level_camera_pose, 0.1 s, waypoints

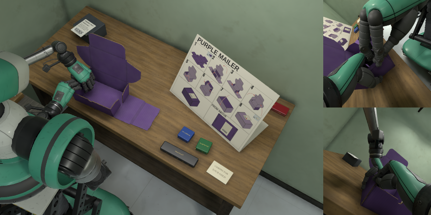R -387 1217 897, 31 64 70, 26 -77 59, 0, tips 14 54 120, 22 50 126, 3 51 126, -13 51 122, -27 53 110. L -359 1278 932, -2 100 2, -81 -3 58, 19, tips 15 -29 124, 22 -64 126, 4 -63 124, -12 -60 121, -28 -62 109. Base. Camera 2103, 0 84 54, 100 0 0
R403804474531564570526423559000t500500500i500500500m500500500r500500500l500500500 L410820483498600502419497558019t500500500i500500500m500500500r500500500l500500500 B500500500

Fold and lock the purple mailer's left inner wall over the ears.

R403805474531565570526424560000t502499501i499494497m501496498 L410820483498600502419498558027t501504499i499497500m500497501r500495500l501493500 B500501500
